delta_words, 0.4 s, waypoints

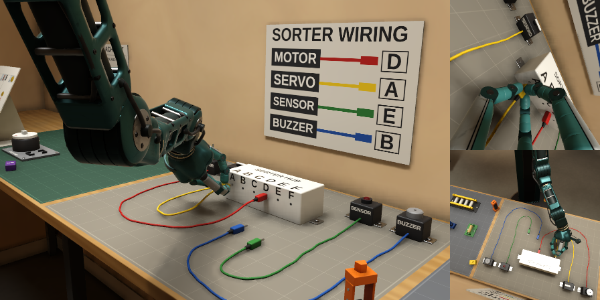R -7 316 964, 57 62 54, 82 -39 -42, 8, tips 0 -13 152, 7 4 150, -14 8 152. Camera 368, 0 24 97, 100 0 0

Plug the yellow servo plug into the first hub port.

R right 3 away 2 tipaway 0 close 8t500507497i497498498m510495495
